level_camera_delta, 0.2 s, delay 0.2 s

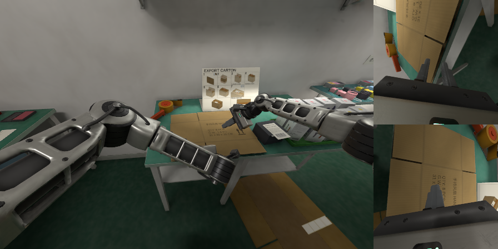R 197 419 488, -55 80 25, -30 -47 83, 0. L 74 457 323, -8 72 69, 12 69 -71, 30. Base. Head 0 40. Camera 527, 0 64 76, 100 0 0

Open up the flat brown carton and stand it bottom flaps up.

R504539512498519512500 L504509505502505503500 B500500500
